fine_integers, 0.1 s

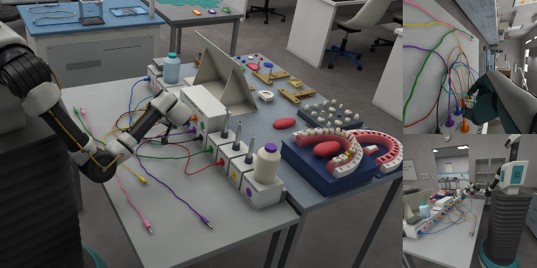R 520 -186 151, 64 21 -74, -31 95 0, 13, tips 15 27 124, 15 67 125, 6 43 74, -10 40 66, -21 39 59. Base. Camera -345 -1169 1022, 60 56 -57, 73 -68 9
51976,-18647,15088,-3748,23732,1490,1293,1504,2703,12407,1498,6699,12524,635,4293,7373,-1023,4016,6597,-2117,3894,5946,0,0,0

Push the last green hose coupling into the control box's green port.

52057,-18655,15057,-3748,23734,1490,1297,1486,2687,12408,1527,6678,12568,627,4332,7370,-1028,4005,6592,-2154,3904,5951,-124,105,71
